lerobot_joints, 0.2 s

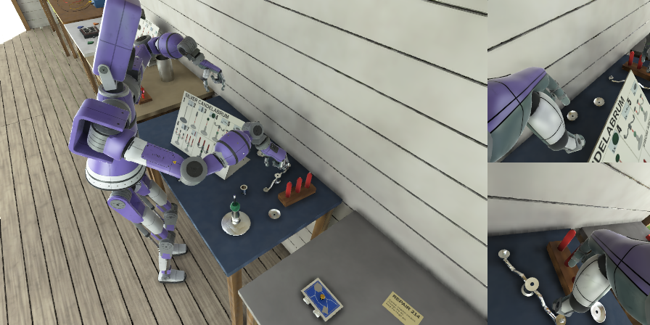R joints 72 16 -56 69 23 -80 64, 630 -95 143, 2 7 -100, 93 -36 -1, 40, tips 15 9 124, 15 84 126, 6 44 74, -10 40 66. L joints 86 91 -59 132 83 -63 57, 381 265 332, 4 -34 -94, -100 -9 -1, 37, tips 15 -11 124, 15 -82 125, 6 -44 74, -10 -40 66. Torso joints 524. Base. Camera 424 -980 1035, 5 72 -70, 100 -8 -1
{"right_j1.pos": 71.6, "right_j2.pos": 15.7, "right_j3.pos": -55.7, "right_j4.pos": 69.1, "right_j5.pos": 23.4, "right_j6.pos": -80.3, "right_j7.pos": 63.5, "right_grip.pos": 42, "right_thumb_x.pos": 15.1, "right_thumb_y.pos": 9.0, "right_thumb_z.pos": 124.3, "right_index_x.pos": 14.9, "right_index_y.pos": 84.3, "right_index_z.pos": 125.5, "right_middle_x.pos": 6.0, "right_middle_y.pos": 43.7, "right_middle_z.pos": 74.1, "right_ring_x.pos": -9.9, "right_ring_y.pos": 40.0, "right_ring_z.pos": 65.6, "left_j1.pos": 85.7, "left_j2.pos": 90.8, "left_j3.pos": -58.8, "left_j4.pos": 132.4, "left_j5.pos": 83.3, "left_j6.pos": -63.3, "left_j7.pos": 56.9, "left_grip.pos": 38, "left_thumb_x.pos": 15.1, "left_thumb_y.pos": -11.0, "left_thumb_z.pos": 123.9, "left_index_x.pos": 15.5, "left_index_y.pos": -82.0, "left_index_z.pos": 125.5, "left_middle_x.pos": 6.4, "left_middle_y.pos": -43.8, "left_middle_z.pos": 74.3, "left_ring_x.pos": -10.0, "left_ring_y.pos": -39.9, "left_ring_z.pos": 65.8, "t1.pos": 524.2, "forward.pos": 0.0, "left.pos": 0.0, "turn_left.pos": 0.0}

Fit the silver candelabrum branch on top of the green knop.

{"right_j1.pos": 73.3, "right_j2.pos": 7.4, "right_j3.pos": -58.4, "right_j4.pos": 54.1, "right_j5.pos": 20.8, "right_j6.pos": -73.0, "right_j7.pos": 60.6, "right_grip.pos": 42, "right_thumb_x.pos": 15.1, "right_thumb_y.pos": 9.6, "right_thumb_z.pos": 124.3, "right_index_x.pos": 14.9, "right_index_y.pos": 83.8, "right_index_z.pos": 125.5, "right_middle_x.pos": 5.8, "right_middle_y.pos": 44.1, "right_middle_z.pos": 73.3, "right_ring_x.pos": -9.9, "right_ring_y.pos": 40.2, "right_ring_z.pos": 65.3, "left_j1.pos": 85.6, "left_j2.pos": 90.9, "left_j3.pos": -58.8, "left_j4.pos": 132.5, "left_j5.pos": 83.3, "left_j6.pos": -63.1, "left_j7.pos": 56.9, "left_grip.pos": 38, "left_thumb_x.pos": 15.1, "left_thumb_y.pos": -11.1, "left_thumb_z.pos": 123.9, "left_index_x.pos": 15.5, "left_index_y.pos": -82.1, "left_index_z.pos": 125.5, "left_middle_x.pos": 6.4, "left_middle_y.pos": -43.8, "left_middle_z.pos": 73.8, "left_ring_x.pos": -10.0, "left_ring_y.pos": -40.5, "left_ring_z.pos": 65.0, "t1.pos": 524.2, "forward.pos": -0.1, "left.pos": 0.0, "turn_left.pos": 0.0}
